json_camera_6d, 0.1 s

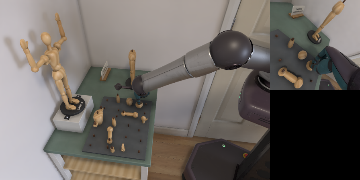R 21 57 960, 1 74 67, 8 -67 74, 0, tips 15 38 125, 16 56 126, 6 44 71, -10 40 63, -21 39 56. Camera 745, -1 -74 -67
{"arm": {"position": [0.021, 0.057, 0.960], "rotation": [-0.997, -0.046, 0.065, 0.079, -0.669, 0.739], "gripper": 0.000, "thumb": [0.015, 0.038, 0.125], "index": [0.016, 0.056, 0.126], "middle": [0.006, 0.044, 0.071], "ring": [-0.010, 0.040, 0.063], "little": [-0.021, 0.039, 0.056]}}

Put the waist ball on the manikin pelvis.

{"arm": {"position": [0.022, 0.040, 0.946], "rotation": [-0.997, -0.045, 0.066, 0.079, -0.670, 0.738], "gripper": 0.000, "thumb": [0.016, 0.046, 0.123], "index": [0.017, 0.049, 0.124], "middle": [0.006, 0.044, 0.069], "ring": [-0.010, 0.041, 0.062], "little": [-0.020, 0.039, 0.055]}}
